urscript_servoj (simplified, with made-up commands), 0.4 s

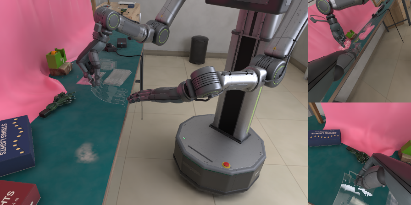R joints 35 7 82 3 -90 64, 756 -207 835, 4 47 -88, 67 -67 -32, 0, tips 19 47 150, 20 62 150, 8 53 76, -12 51 68, -26 49 62. L joints 28 1 76 47 -80 -73, 659 55 762, 14 -18 -97, -16 97 -20, 35, tips 66 -123 88, 32 -170 115, 5 -182 121, -21 -172 116, -47 -146 101. Torso joints 764. Camera 1132 518 1232, -59 -61 -52, -73 68 3
right: servoj([0.6050, 0.1208, 1.4322, 0.0579, -1.5644, 1.1140])
right: rq_move(255)
right: set_thumb([0.019, 0.047, 0.150])
right: set_index([0.020, 0.062, 0.150])
right: set_middle([0.008, 0.053, 0.076])
right: set_ring([-0.012, 0.051, 0.068])
right: set_little([-0.026, 0.049, 0.062])
left: servoj([0.4860, 0.0103, 1.3229, 0.8125, -1.4012, -1.2743])
left: rq_move(177)
left: set_thumb([0.066, -0.123, 0.088])
left: set_index([0.032, -0.170, 0.115])
left: set_middle([0.005, -0.182, 0.121])
left: set_ring([-0.021, -0.172, 0.116])
left: set_little([-0.047, -0.146, 0.101])
set_torso([0.764])

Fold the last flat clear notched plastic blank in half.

right: servoj([0.6235, 0.1461, 1.3927, 0.0817, -1.5420, 1.1128])
right: set_thumb([0.018, 0.060, 0.145])
right: set_index([0.021, 0.054, 0.147])
right: set_little([-0.025, 0.049, 0.062])
left: set_thumb([0.067, -0.123, 0.088])
left: set_index([0.032, -0.170, 0.116])
left: set_middle([0.005, -0.183, 0.122])
